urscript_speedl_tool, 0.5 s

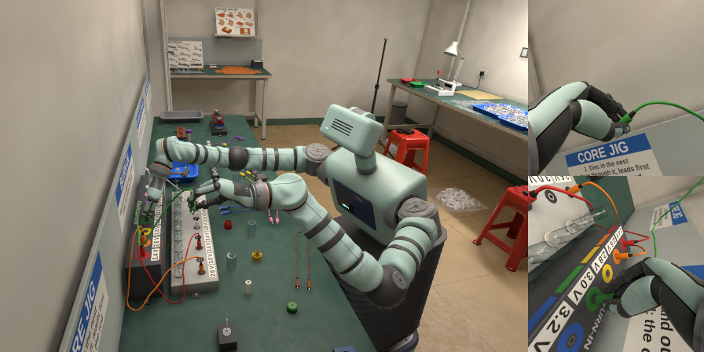R -326 600 918, -43 90 -4, 10 1 -99, 4, tips 12 30 104, 20 47 105, 5 46 105. L -122 387 631, -86 51 -4, 44 78 45, 6, tips 13 -30 105, 20 -49 106, 6 -49 105. Base. Camera 747, 2 45 89, 100 -5 0

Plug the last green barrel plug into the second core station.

speedl(in_tool([-0.008, -0.001, 0.009, 0.01, 0.27, 0.00]), a=5) # right
rq_move(255) # right
set_thumb([0.000, 0.000, 0.000]) # right
set_index([0.000, 0.000, 0.000]) # right
set_middle([0.000, 0.000, 0.000]) # right
speedl(in_tool([0.001, 0.000, 0.001, 0.00, 0.00, 0.00]), a=5) # left
rq_move(255) # left
set_thumb([0.000, 0.000, 0.000]) # left
set_index([0.000, 0.000, 0.000]) # left
set_middle([0.000, 0.000, 0.000]) # left
set_base([0.000, 0.000, 0.000])
